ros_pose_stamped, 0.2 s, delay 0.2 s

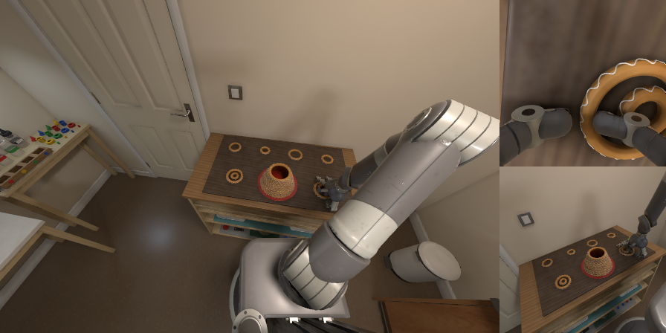R 440 -274 20, 15 0 -99, 99 1 15, 18, tips 0 -22 158, 30 125 157, 0 20 160, -30 123 159. Base. Camera 14 156 872, 61 0 -79, 0 -100 0
pose: {position: {x: 0.4402, y: -0.2740, z: 0.0205}, orientation: {x: 0.702, y: 0.709, z: 0.052, w: 0.053}}
gripper: {position: 0.0182}
thumb: {thumb_x: 0.0000, thumb_y: -0.0219, thumb_z: 0.1579}
index: {index_x: 0.0303, index_y: 0.1246, index_z: 0.1571}
middle: {middle_x: 0.0000, middle_y: 0.0196, middle_z: 0.1601}
ring: {ring_x: -0.0303, ring_y: 0.1228, ring_z: 0.1588}
base: {forward: 0.0000, left: 0.0000, turn_left: 0.000}

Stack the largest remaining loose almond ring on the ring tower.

pose: {position: {x: 0.4447, y: -0.2741, z: 0.0168}, orientation: {x: 0.701, y: 0.709, z: 0.052, w: 0.053}}
gripper: {position: 0.0089}
thumb: {thumb_x: 0.0000, thumb_y: -0.0168, thumb_z: 0.1578}
index: {index_x: 0.0303, index_y: 0.1247, index_z: 0.1574}
middle: {middle_x: 0.0000, middle_y: 0.0146, middle_z: 0.1601}
ring: {ring_x: -0.0303, ring_y: 0.1251, ring_z: 0.1572}
base: {forward: 0.0001, left: 0.0000, turn_left: 0.000}
